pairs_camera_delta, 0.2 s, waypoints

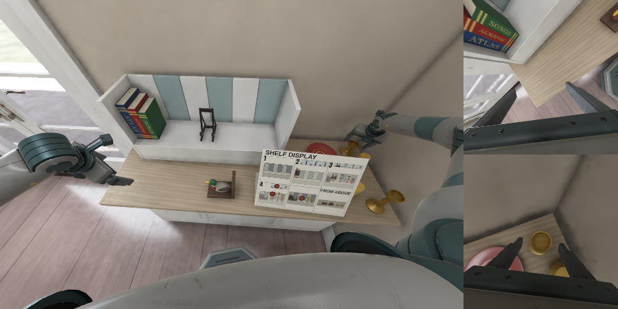R 715 -65 896, 23 28 93, 83 44 -34, 93. L -432 58 575, -19 23 95, 76 65 -1, 128. Base. Camera 1523, 0 -61 -79

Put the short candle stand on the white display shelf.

R: position x=+7 y=+6 z=+27 rotation rx=+0.2 ry=+0.1 rz=-0.1 | L: position x=+0 y=+0 z=+0 rotation rx=+0.0 ry=+0.1 rz=-0.1 | base forward=+0 left=+0 turn_left=+0.0
